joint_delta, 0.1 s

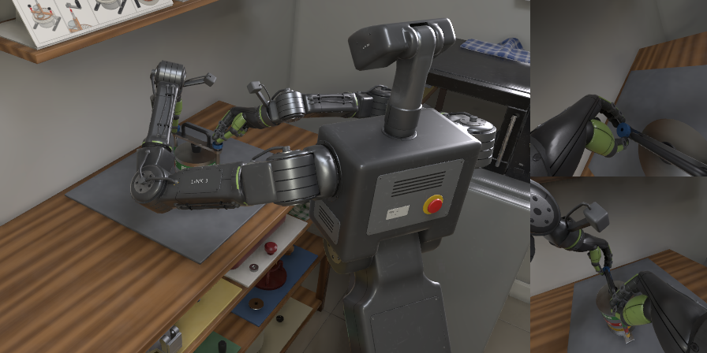R joints 80 -1 -81 100 33 -71 121, 434 243 234, 2 72 -70, 100 -2 1, 0, tips 16 41 124, 24 50 125, 6 49 123, -10 42 61, -21 41 55. L joints 57 48 -28 95 53 -90 18, 565 332 219, 1 0 -100, -100 8 -1, 23, tips 13 -27 125, 24 -65 126, 6 -65 125, -10 -40 66, -21 -39 60. Torso joints 442. Base. Camera -716 611 933, 76 -33 -56, -37 -93 5

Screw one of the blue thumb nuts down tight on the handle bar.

R495499494496500501500501t500504499i499498499m500500501r500500500l500500500 L501499500498503501495485t502491498i500503499m500502499r500500499l500500499 B500500500
